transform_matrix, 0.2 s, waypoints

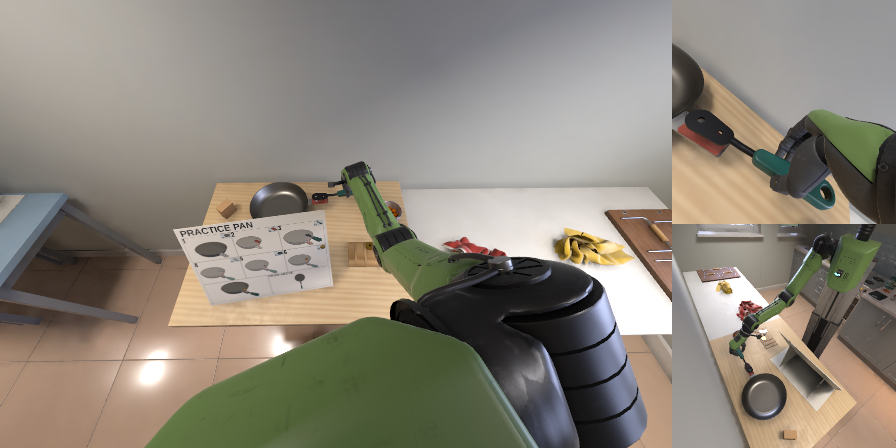R 641 -293 93, -2 -3 -100, 96 -28 -1, 21, tips 15 24 124, 23 60 125, 6 61 125, -11 43 56. Base. Head -22 59. Camera 113 -26 801, 48 -20 -85, -38 -92 0
matrix: 0.279 0.960 -0.024 0.641 0.959 -0.280 -0.034 -0.293 -0.039 -0.013 -0.999 0.093; gripper: 0.021; thumb: 0.015 0.024 0.124; index: 0.023 0.060 0.125; middle: 0.006 0.061 0.125; ring: -0.011 0.043 0.056
base: 0.000 0.000 0.000
head: -0.391 1.025

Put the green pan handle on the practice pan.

matrix: 0.280 0.960 -0.023 0.642 0.959 -0.281 -0.036 -0.293 -0.041 -0.012 -0.999 0.089; gripper: 0.007; thumb: 0.017 0.046 0.118; index: 0.022 0.050 0.122; middle: 0.005 0.049 0.119; ring: -0.010 0.043 0.056
